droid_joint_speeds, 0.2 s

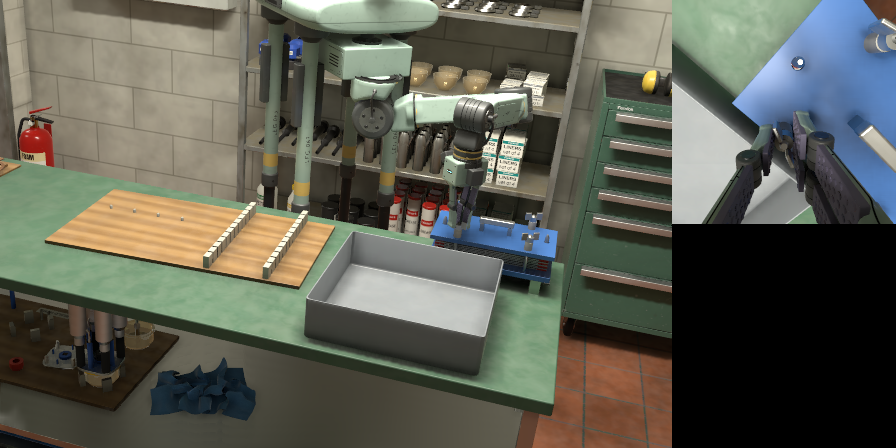R joints -57 100 76 114 75 98 121, 657 -7 144, 0 0 -100, 0 100 0, 16. Torso joints 602. Base. Camera 1988 -1042 870, -80 43 -42, 45 89 7

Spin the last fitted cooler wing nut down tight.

[-0.01, -0.01, -0.01, 0.01, 0.01, 0.00, 0.06, 0.89, 0.000, 0.000, 0.000, 0.00]
